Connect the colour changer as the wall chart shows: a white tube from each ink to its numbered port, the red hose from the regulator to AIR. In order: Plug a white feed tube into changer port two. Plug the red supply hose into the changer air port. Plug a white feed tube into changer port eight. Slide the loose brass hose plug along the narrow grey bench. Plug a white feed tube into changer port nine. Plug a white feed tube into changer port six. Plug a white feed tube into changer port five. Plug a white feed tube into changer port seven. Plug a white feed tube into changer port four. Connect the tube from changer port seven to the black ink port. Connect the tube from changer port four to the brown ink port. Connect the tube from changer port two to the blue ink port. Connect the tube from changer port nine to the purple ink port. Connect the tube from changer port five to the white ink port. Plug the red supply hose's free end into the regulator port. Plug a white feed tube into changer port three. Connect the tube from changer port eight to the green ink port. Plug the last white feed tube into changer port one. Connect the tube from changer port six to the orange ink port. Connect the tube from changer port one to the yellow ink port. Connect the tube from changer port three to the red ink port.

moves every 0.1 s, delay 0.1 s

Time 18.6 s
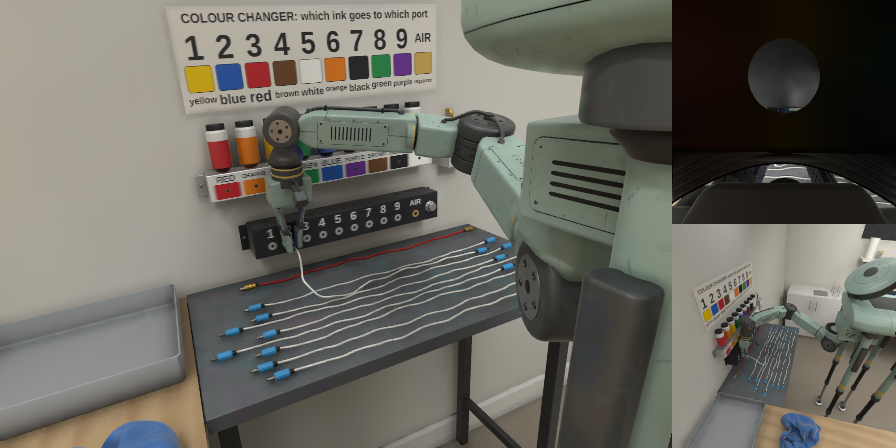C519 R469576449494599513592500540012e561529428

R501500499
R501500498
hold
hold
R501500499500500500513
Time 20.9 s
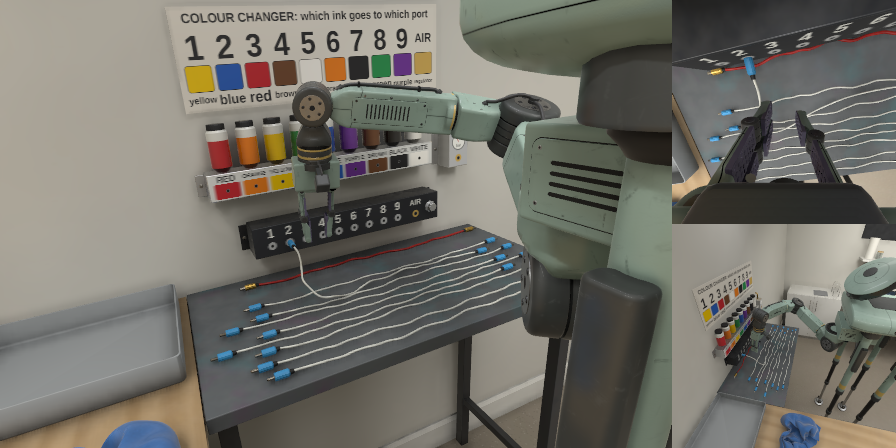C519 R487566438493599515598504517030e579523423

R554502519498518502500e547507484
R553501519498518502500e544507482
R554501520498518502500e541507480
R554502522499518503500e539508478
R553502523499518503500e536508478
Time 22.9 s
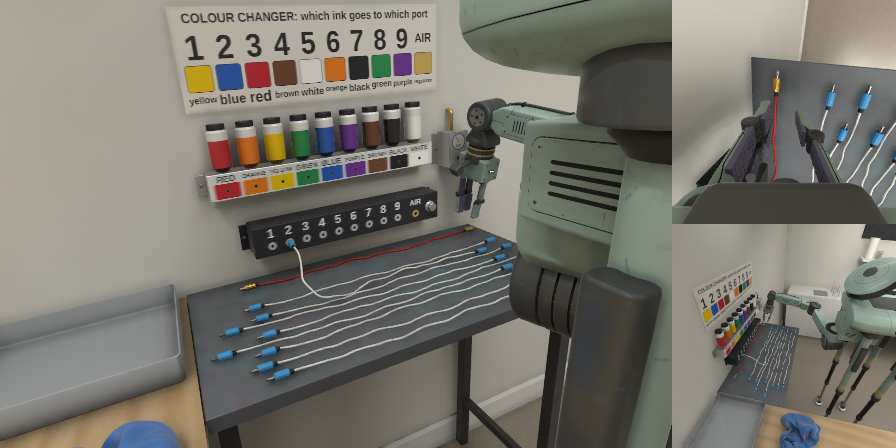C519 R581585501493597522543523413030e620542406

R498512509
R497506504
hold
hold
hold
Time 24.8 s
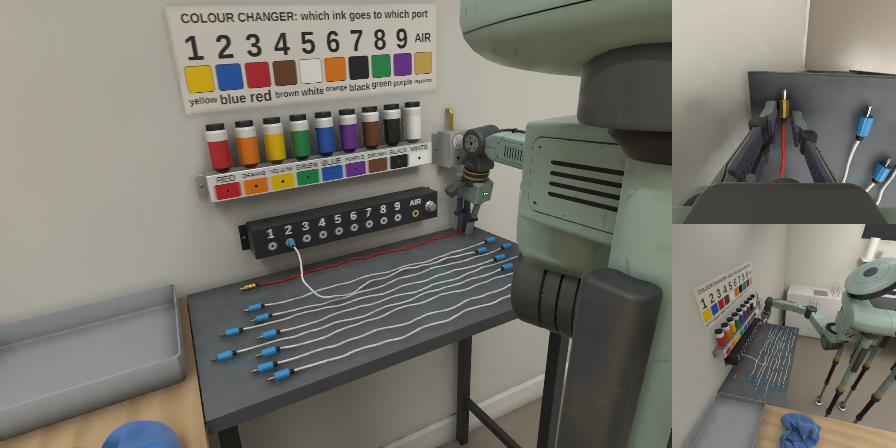C519 R580597507494597524541524412018e617548409

hold
hold
hold
hold
hold
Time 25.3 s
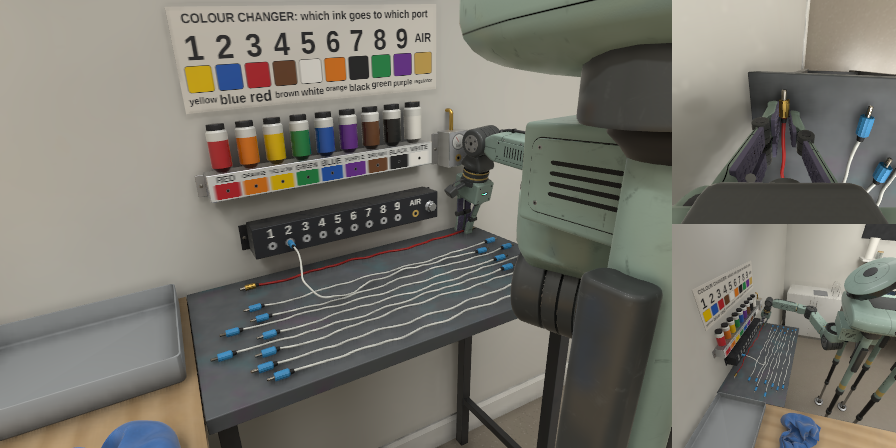C519 R580598507494597524541524412012e617548409

hold
R501496498
R501489496500499500500e504491495
R502478492500495500500
R503471487499490499500
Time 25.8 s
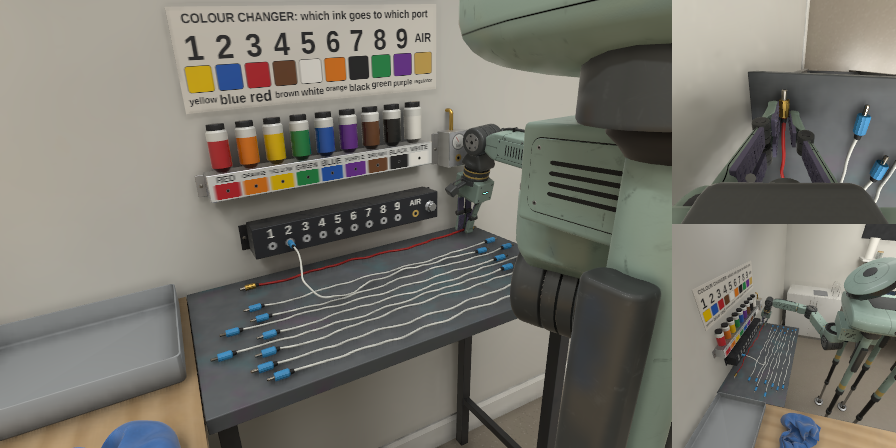C519 R580596506494597524541524412012e618547408

R502470483498485498500
R500474481497482498500
R498477479497481498500
R498479476498481497500e508488490
R496482473498480497500e509488488
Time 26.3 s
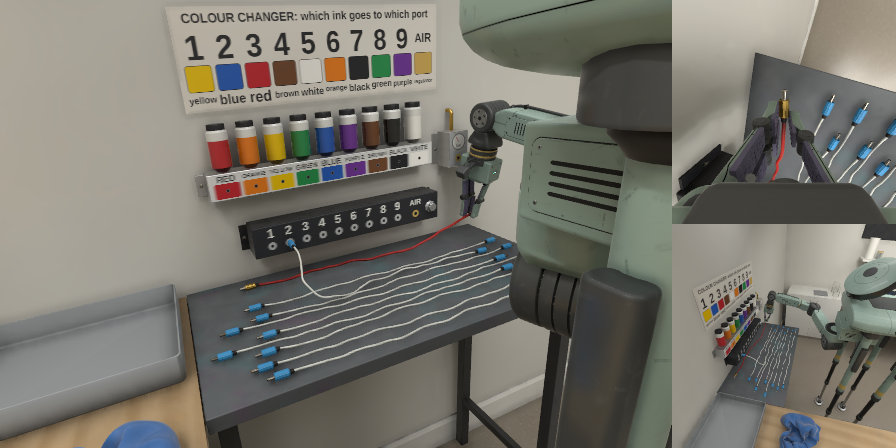C519 R581582497491598519563521425012e621541404

R494485472498481497500
R493488471498481497500
R493489471498481497500
R491490471498480497500
R489490472499481497500e507494490
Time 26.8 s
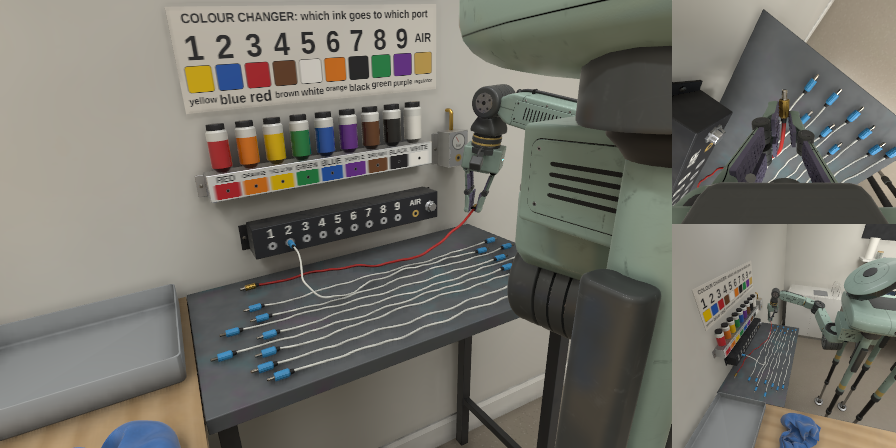C519 R578574483491599514586515451012e626537398

R485491473499481497500e504492493
R483491475499481497500
R478493479499481497500
R474495483500481497500
R471498489500480497500
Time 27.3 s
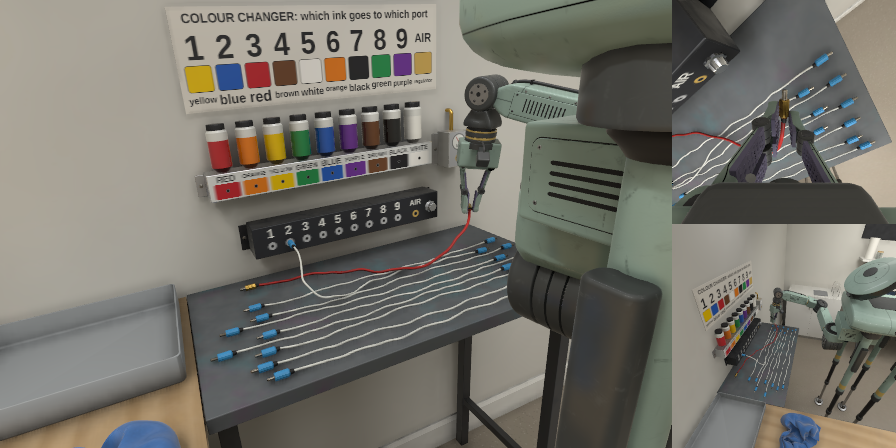C519 R568569469493599510599508487012e627534396

R470500494500481497500e488497513
R469503500501481498500e485498516
R470506505501481498500e483500518
R476511512501481498500
R483514517502483498500
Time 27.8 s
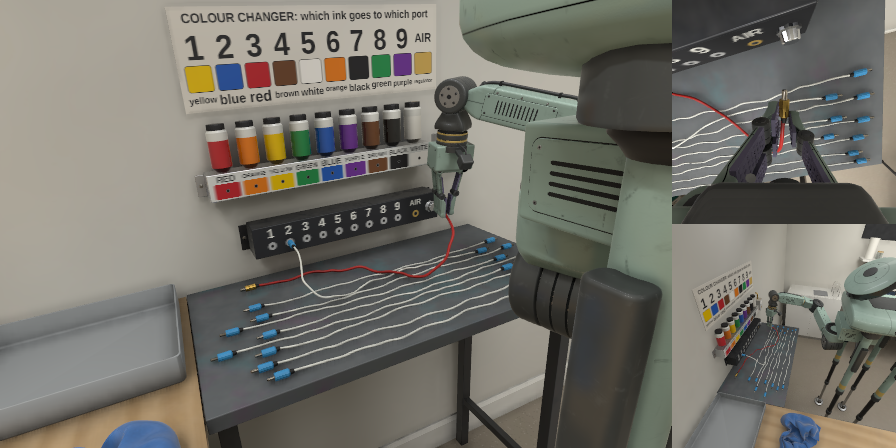C519 R554570467495599509598504519012e621534403

R489514518502487498500
R492512517502490499500
R494507513
R496503510501498500500
R497500506
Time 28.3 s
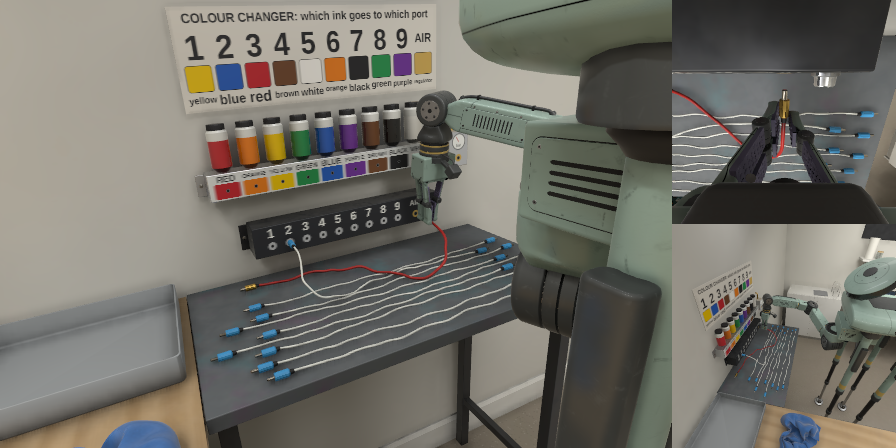C519 R548577476495599510592501540012e614538410

hold
hold
hold
hold
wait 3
R499500502
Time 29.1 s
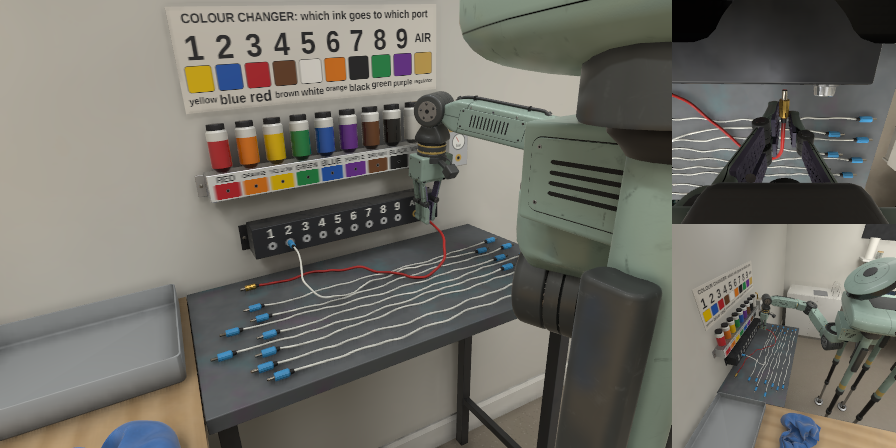C519 R547576477495599511592500540012e614538410

R498500505
R497500506
R497500506
R497500506e495496503
R498500506
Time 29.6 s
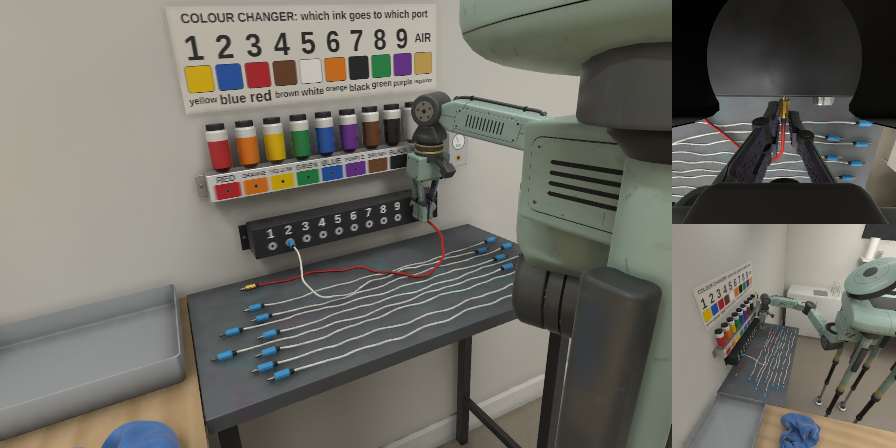C519 R546577480495599510592500540012e612538412

hold
hold
hold
R498499505503501501500
R497499508506501502500
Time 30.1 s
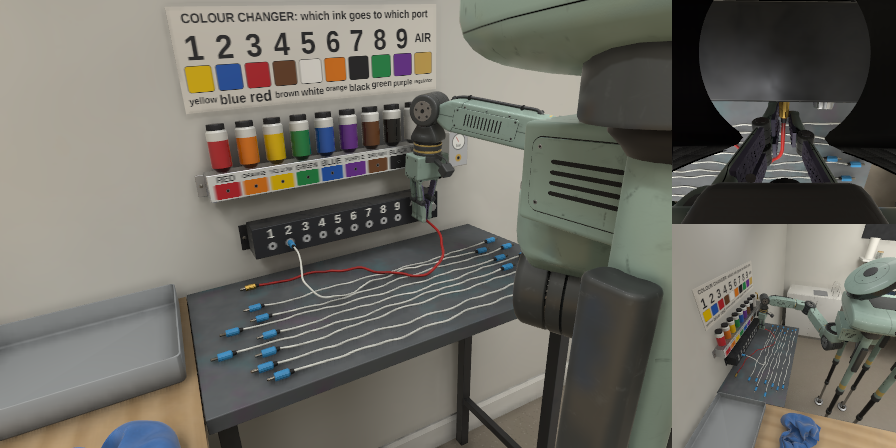C519 R546577481495599510592500540012e611537412

R496499509
R496499510
hold
hold
hold
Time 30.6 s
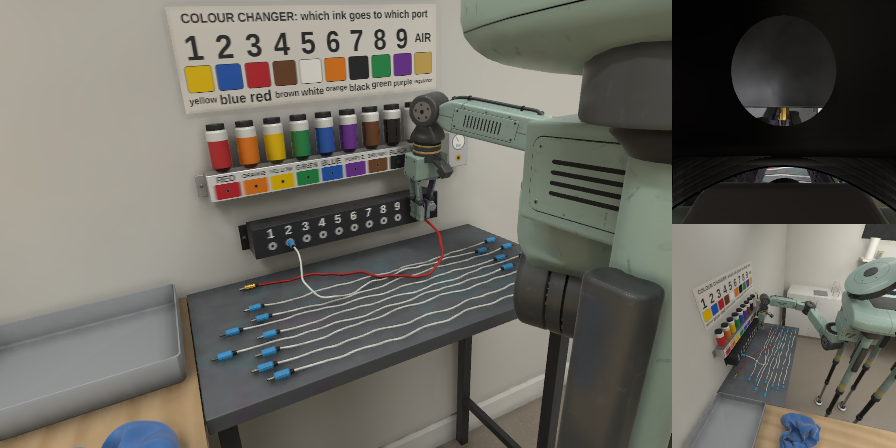C519 R545576482495599513592500540012e611537412

R497500508
R496500510
hold
hold
hold
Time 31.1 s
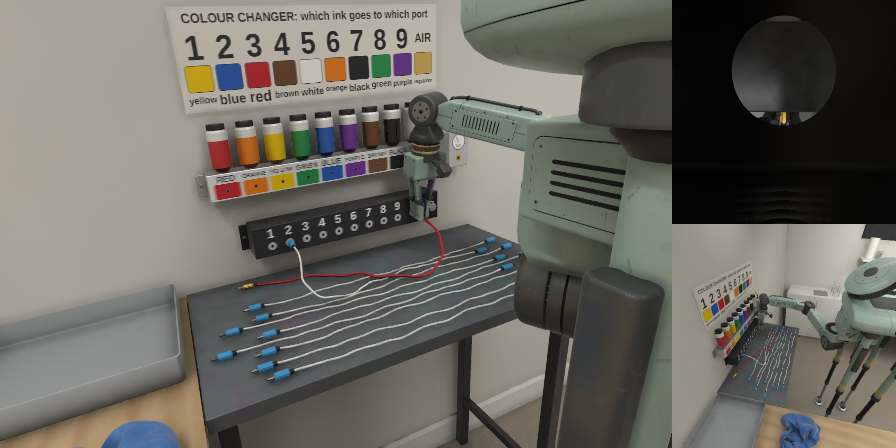C519 R545576482495599513592500540012e610537413

R497500507503500502510
R497500507503500502507
hold
hold
R496500504
R498500501
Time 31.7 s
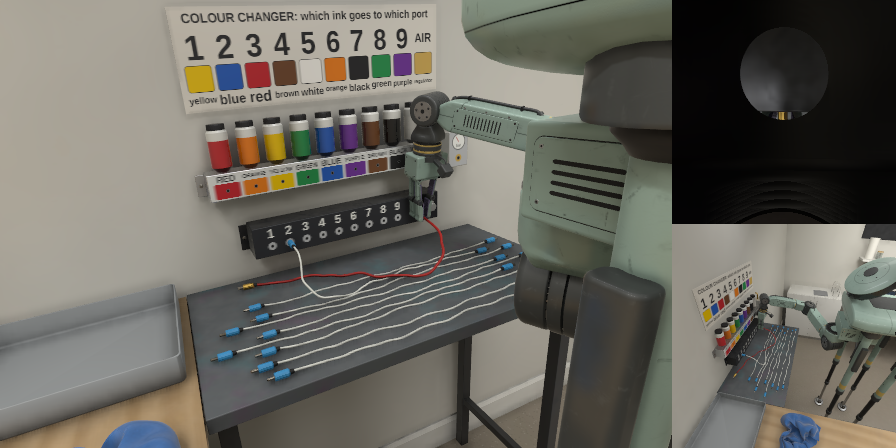C519 R545576483494599513591500540018e611537413

R499500499
R500500496
R501500495
R502500497
hold
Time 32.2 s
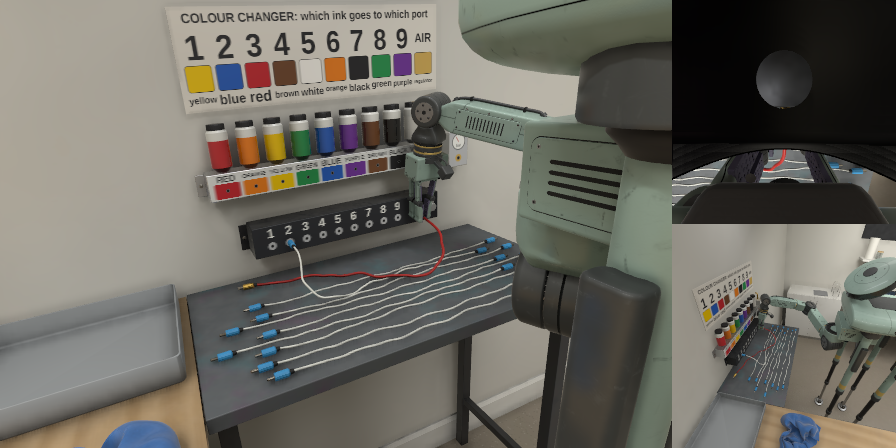C519 R545576481493599515592500540019e613538411

hold
R500500500500500500481
hold
hold
hold
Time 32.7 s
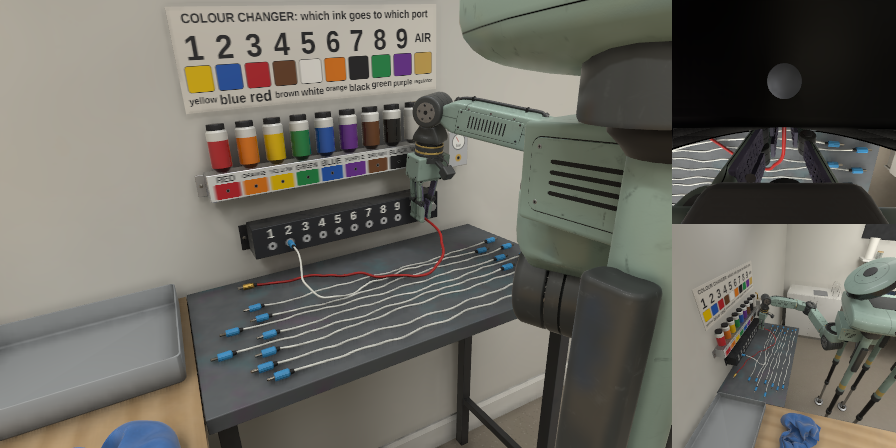C519 R545576481493599515592500540012e613538411

hold
hold
hold
hold
R499500502
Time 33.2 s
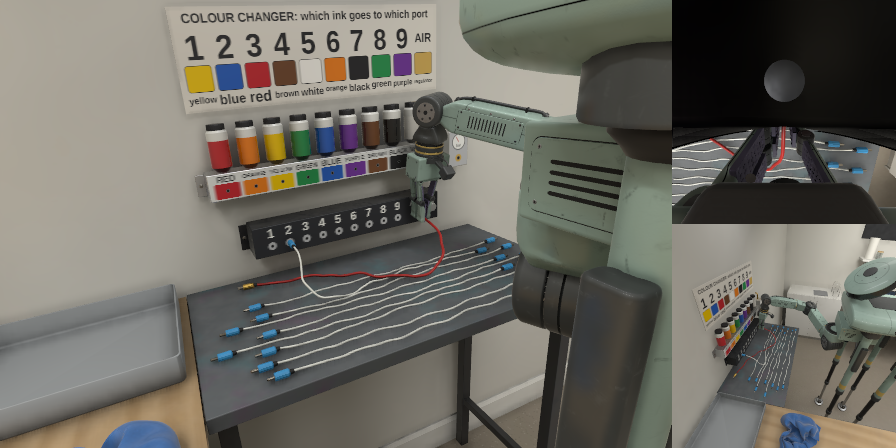C519 R545576481493599515592500540012e613538411

R499500504
R498500506
R497500508
hold
hold
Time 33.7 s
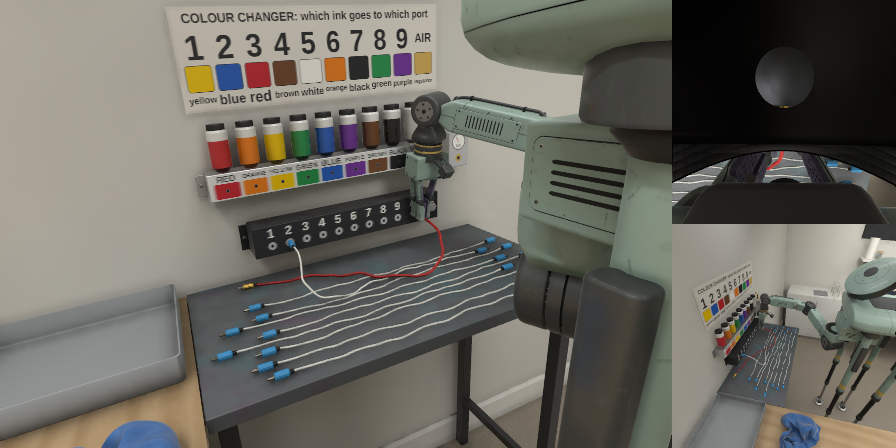C519 R545576482493599514591500540012e611538412

hold
hold
R498500505
R497500507
hold
hold
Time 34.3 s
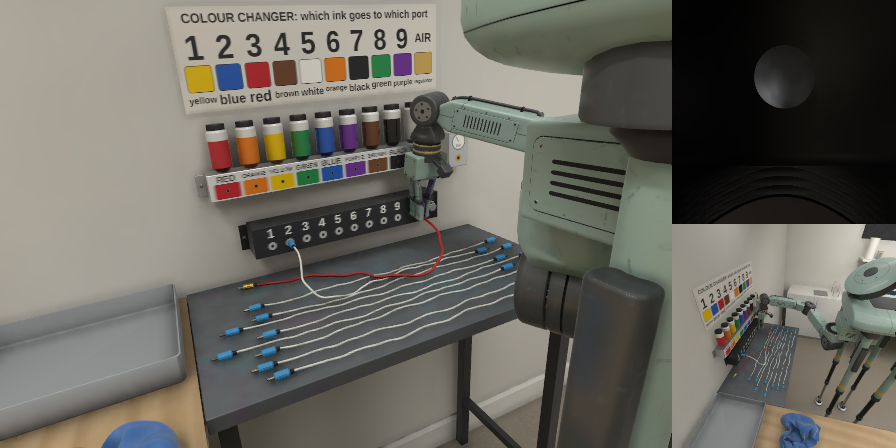C519 R545576483494599513591501540012e611538413

hold
R499501502
R501501499e506497495
R501501498
hold
hold
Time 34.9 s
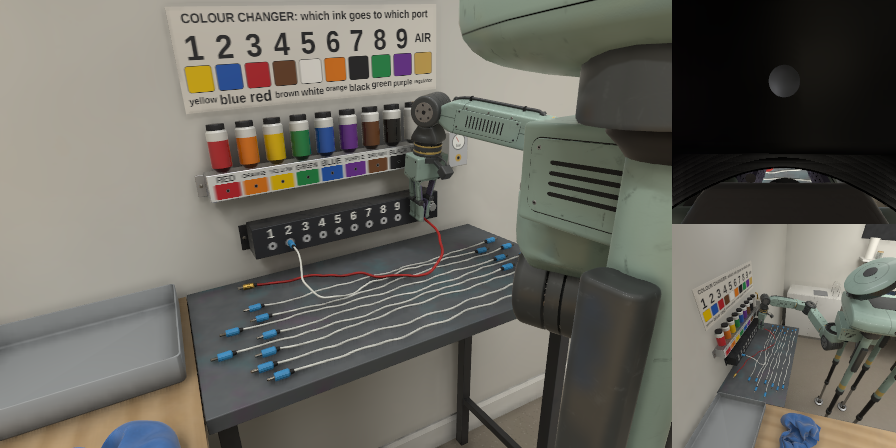C519 R545576482493599516592500540012e612537412

R501500499499500499513
hold
hold
hold
hold
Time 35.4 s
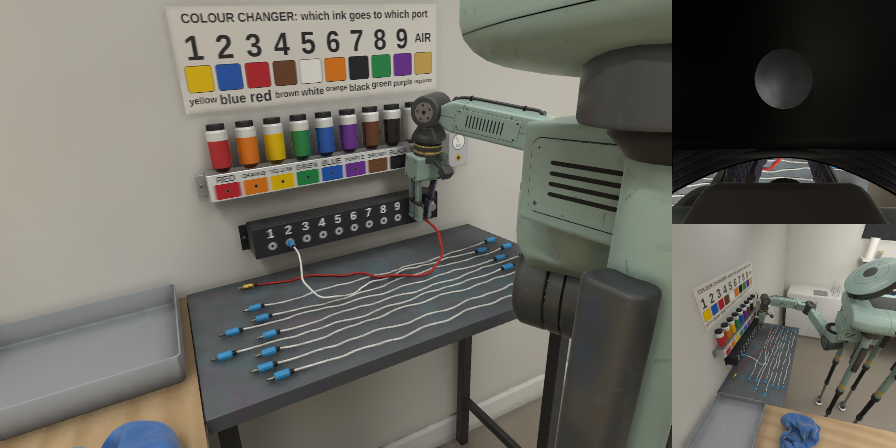C519 R545576482494599515592500540025e612537412

hold
R501495497500500500505
R502489493500501500500
R505484488500506500500
R507483485500511500500
R510484486500516500500
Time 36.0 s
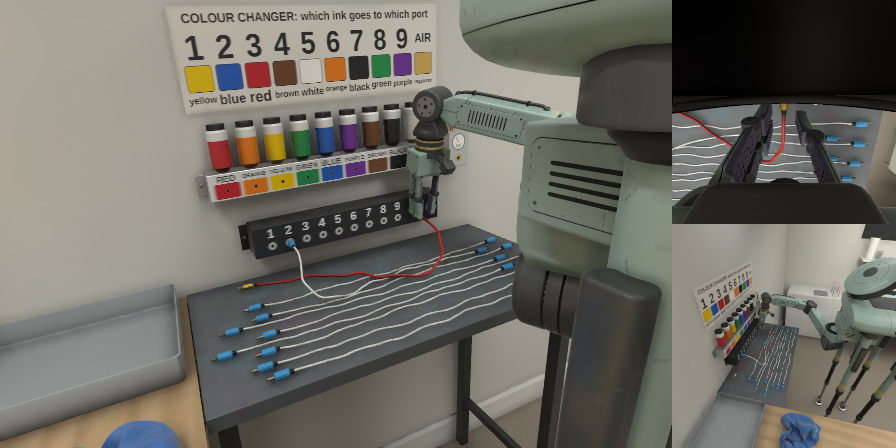C519 R547572479495599515594500535030e614534409

R513486488500519500500
R517491493499519500500e508490490
R521495499499519500500e507491491
R523498504499520500500e506493492
R522500506499519500500
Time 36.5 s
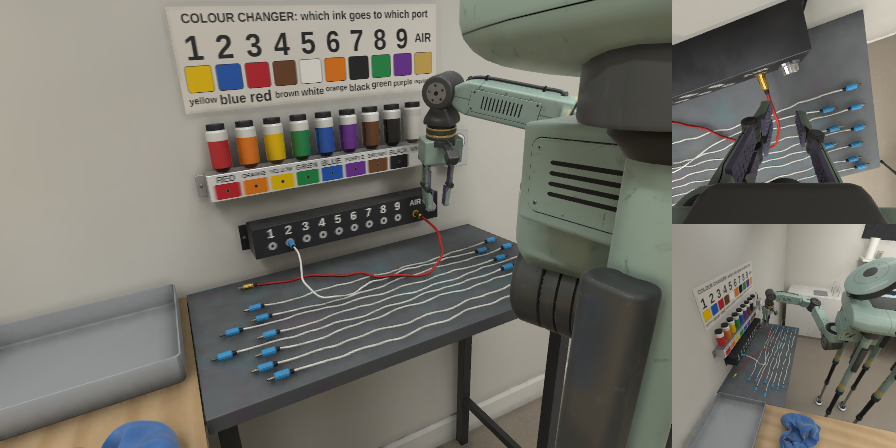C519 R555566475500599516600500503030e618530404

R522502507499520500500
R521503508500520500500
R521504508500520500500
R521506507500519500500
R521508507499519500500e502497497
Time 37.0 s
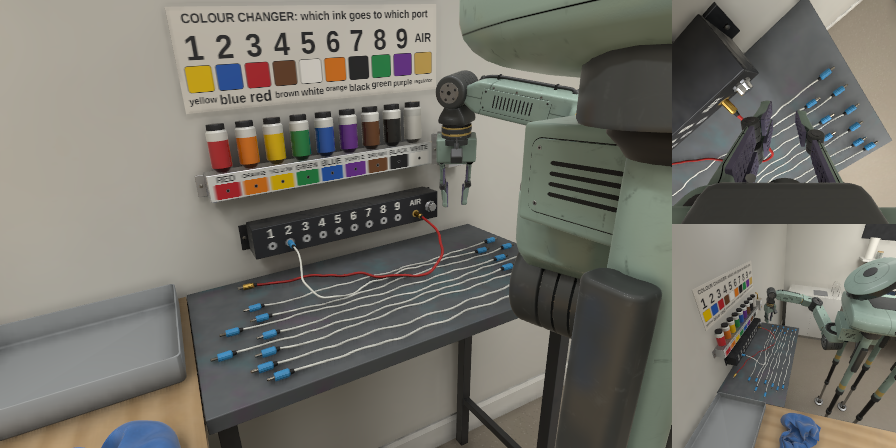C519 R565567478504599514596500470030e620530403

R520509508499519500500e502498497
R519509507500519500500
R519511506500519500500
R518512507500519500500
R517513506500519500500
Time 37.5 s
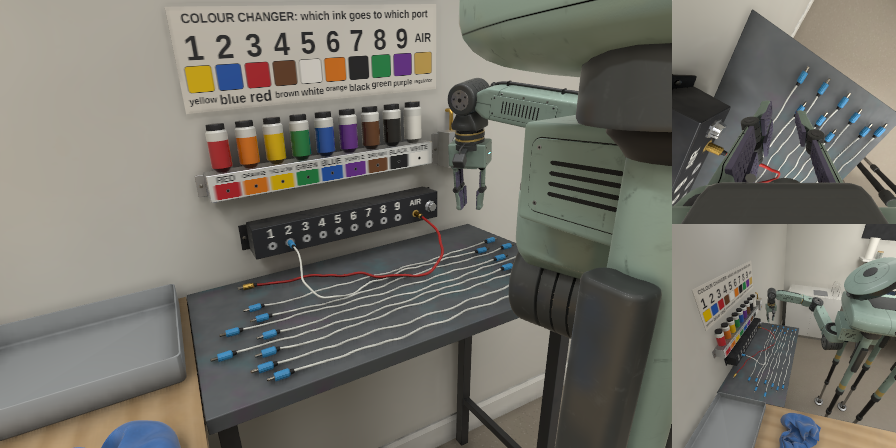C519 R576572482508599511580500440030e621530402

R516515505500519500500
R515516505500520500500e501504500
R513518505500519500500e500503501
R510518504500518500500
R507518502500515500500
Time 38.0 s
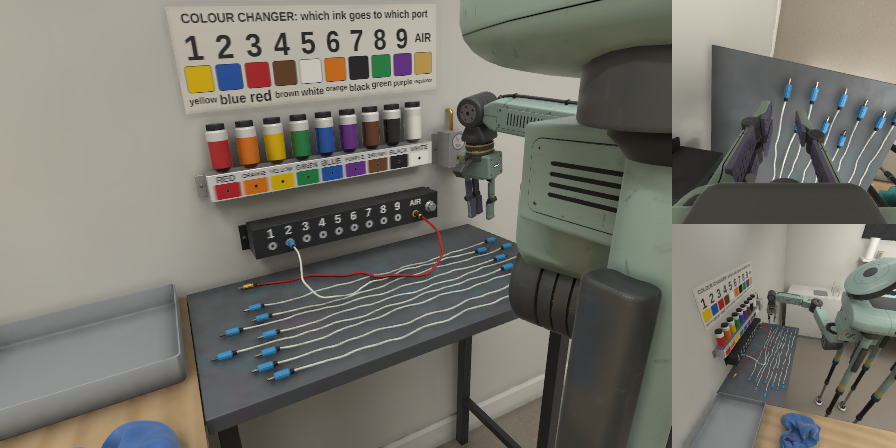C519 R584581485511599507551500414030e621533403

R504516502500512500500
R503514501500507500500
R501512500
R501507500
R500502500
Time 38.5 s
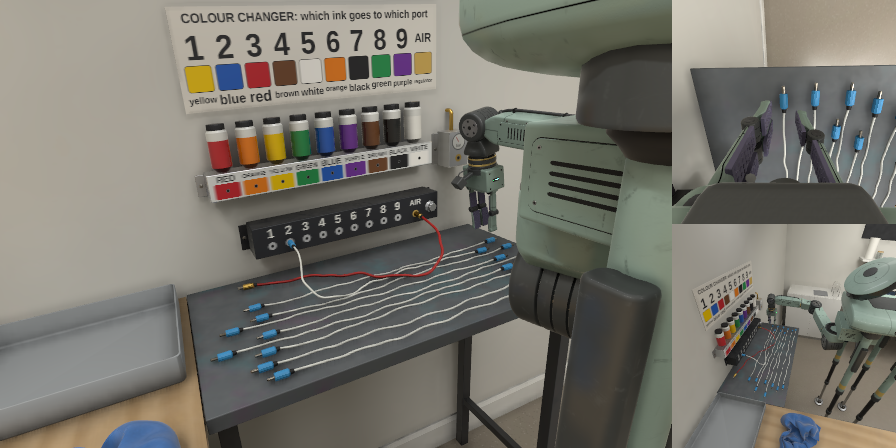C519 R586588485512599505538500407030e622537403

hold
hold
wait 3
R500505500500500500488
R500511500
R501518500
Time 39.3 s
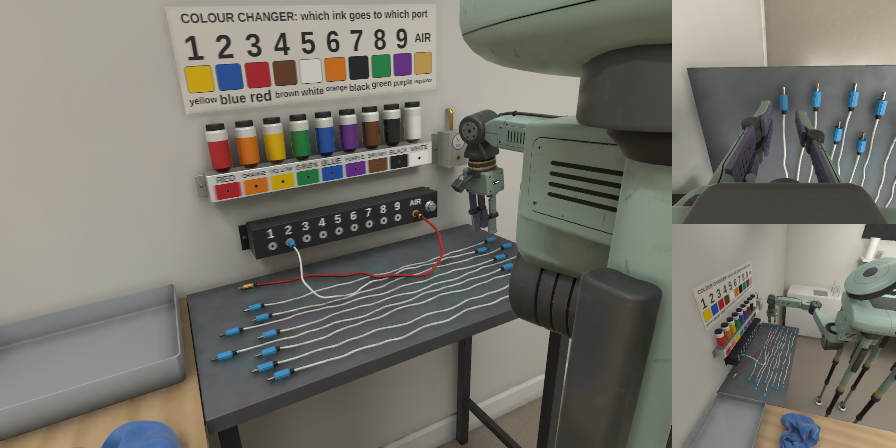C519 R586590485512599505538500408028e622537403

R501520500
R500517500e502506499
R500511500e501501499
R500505500e501501499
hold
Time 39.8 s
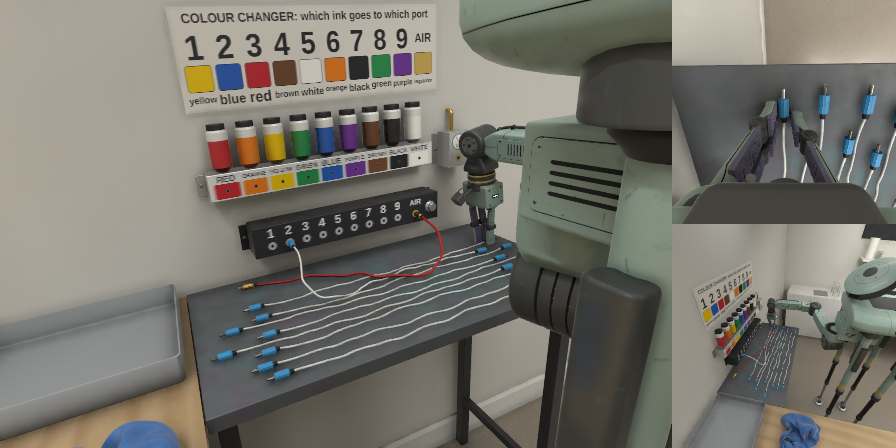C519 R586598485512599505538500408018e623541403

hold
R500502500500500500482
hold
hold
hold
